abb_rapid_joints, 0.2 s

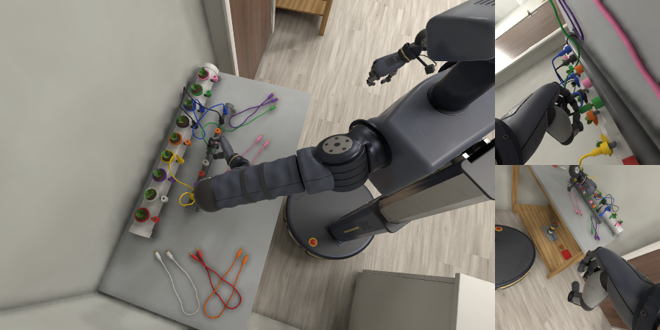R joints 51 89 -92 126 94 -28 -49, 307 -281 139, 0 0 -100, 34 94 0, 12, tips 18 28 107, 18 66 108, 6 44 74, -10 41 66, -21 39 60. L joints 54 62 -123 98 -50 -78 62, 476 440 100, 64 75 -17, -76 64 -1, 0, tips 16 -38 105, 19 -53 107, 7 -44 66, -10 -40 59, -21 -40 53. Torso joints 781. Base. Camera -9 483 1106, 30 -13 -94, -54 -84 -5
T_ROB_R: MoveAbsJ [50.8,88.8,-91.6,126.2,94.1,-27.9,-48.8], vmax, fine, tool0;
T_ROB_R: g_MoveTo 11.6;
T_ROB_R: Set_thumb [17.8,28.1,106.7];
T_ROB_R: Set_index [17.9,65.5,108.2];
T_ROB_R: Set_middle [5.9,43.8,74.3];
T_ROB_R: Set_ring [-9.8,40.7,66.0];
T_ROB_R: Set_little [-21.4,38.7,59.6];
T_ROB_L: MoveAbsJ [53.7,62.0,-123.2,98.5,-50.1,-78.1,62.1], vmax, fine, tool0;
T_ROB_L: g_MoveTo 0.0;
T_ROB_L: Set_thumb [15.5,-37.9,105.2];
T_ROB_L: Set_index [19.0,-52.8,107.2];
T_ROB_L: Set_middle [6.8,-43.6,66.0];
T_ROB_L: Set_ring [-9.7,-40.5,58.5];
T_ROB_L: Set_little [-21.1,-39.8,53.2];
Set_torso [780.7];
Set_base [0.0,0.0,0.0];

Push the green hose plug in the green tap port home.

T_ROB_R: MoveAbsJ [50.9,88.6,-91.5,126.4,93.6,-28.2,-48.1], vmax, fine, tool0;
T_ROB_R: g_MoveTo 11.4;
T_ROB_R: Set_thumb [17.8,27.9,106.7];
T_ROB_R: Set_index [17.9,65.6,108.1];
T_ROB_R: Set_middle [5.8,43.8,74.5];
T_ROB_R: Set_ring [-9.9,40.8,65.5];
T_ROB_R: Set_little [-21.2,38.7,59.6];
T_ROB_L: MoveAbsJ [53.4,61.7,-123.4,97.6,-49.9,-77.8,62.6], vmax, fine, tool0;
T_ROB_L: Set_thumb [20.5,-55.6,94.2];
T_ROB_L: Set_index [23.2,-35.9,95.6];
T_ROB_L: Set_middle [6.8,-43.6,63.0];
T_ROB_L: Set_ring [-9.7,-41.5,56.5];
T_ROB_L: Set_little [-21.1,-40.8,51.2];
